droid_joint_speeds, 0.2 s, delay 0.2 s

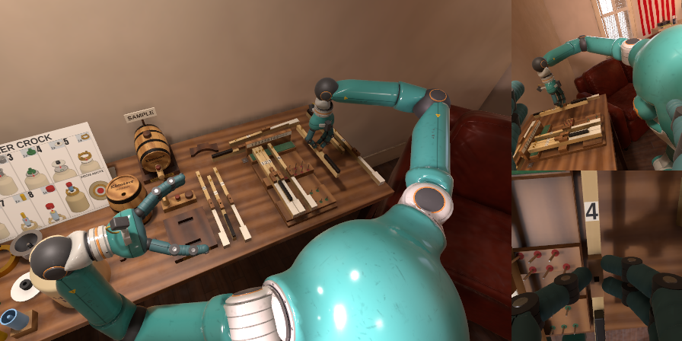R joints 120 79 -84 103 -77 90 -34, 510 -272 134, -1 -5 -100, -11 -99 5, 8, tips 0 -13 145, 12 12 147, -12 12 146. L joints 53 53 52 118 -33 95 -119, 279 273 393, -8 -99 -7, -93 10 -35, 126, tips 0 75 145, 12 -74 147, -12 -74 147. Torso joints 386. Base. Camera -67 315 893, 57 -32 -75, -49 -87 0

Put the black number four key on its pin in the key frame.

[0.05, -0.59, 0.08, -0.21, 0.00, 0.03, 0.38, 1.00, 0.000, 0.000, 0.000, 0.000, 0.000, 0.000, 0.000, 0.000, 0.000, 0.00, 0.00, 0.00, 0.00, 0.00, 0.00, 0.00, 0.00, 0.000, 0.000, 0.000, 0.000, 0.000, 0.000, 0.000, 0.000, 0.000, 0.001, 0.000, 0.000, 0.00]
